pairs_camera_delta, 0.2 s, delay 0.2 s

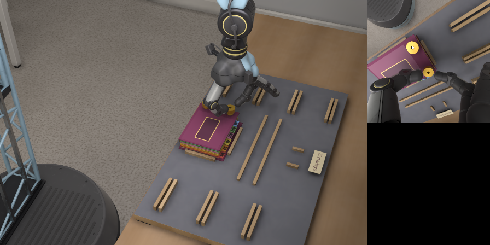R 125 -39 1418, 1 74 67, 83 -39 41, 24, tips 0 -25 158, 30 125 157, 0 23 160, -30 125 157. Camera 1002, -1 -74 -67

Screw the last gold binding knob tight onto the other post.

position x=-1 y=-1 z=+0 rotation rx=-0.8 ry=-37.1 rz=-34.1 grip=+1 thumb thumb_x=+0 thumb_y=+0 thumb_z=+0 index index_x=+0 index_y=+0 index_z=+1 middle middle_x=+0 middle_y=+0 middle_z=+0 ring ring_x=+0 ring_y=+0 ring_z=+1
